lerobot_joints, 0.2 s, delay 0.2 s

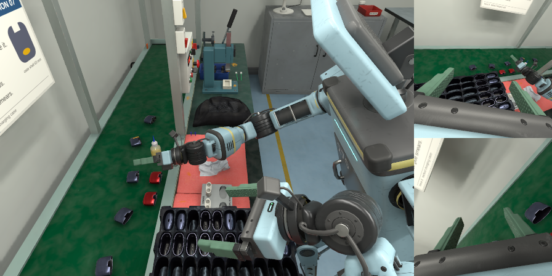R joints 71 17 -52 69 -25 -33 -67, 771 -140 171, 99 10 -14, -2 -76 -65, 80. L joints 84 69 -24 133 74 -76 -145, 478 277 452, 80 -34 -50, -38 -92 1, 110. Torso joints 438. Base. Camera 482 557 864, 5 -77 -64, -100 -5 -2
{"right_j1.pos": 71.1, "right_j2.pos": 17.3, "right_j3.pos": -52.4, "right_j4.pos": 69.0, "right_j5.pos": -25.3, "right_j6.pos": -33.1, "right_j7.pos": -66.6, "right_grip.pos": 73, "left_j1.pos": 84.5, "left_j2.pos": 69.1, "left_j3.pos": -24.1, "left_j4.pos": 133.1, "left_j5.pos": 74.5, "left_j6.pos": -75.7, "left_j7.pos": -144.7, "left_grip.pos": 100, "t1.pos": 437.9, "forward.pos": 0.0, "left.pos": 0.0, "turn_left.pos": 0.0}

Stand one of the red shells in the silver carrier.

{"right_j1.pos": 79.1, "right_j2.pos": 16.4, "right_j3.pos": -71.6, "right_j4.pos": 69.2, "right_j5.pos": 5.6, "right_j6.pos": -50.5, "right_j7.pos": -97.7, "right_grip.pos": 73, "left_j1.pos": 84.5, "left_j2.pos": 69.1, "left_j3.pos": -24.1, "left_j4.pos": 133.1, "left_j5.pos": 74.5, "left_j6.pos": -75.7, "left_j7.pos": -144.7, "left_grip.pos": 100, "t1.pos": 437.9, "forward.pos": -0.1, "left.pos": -0.2, "turn_left.pos": 0.0}
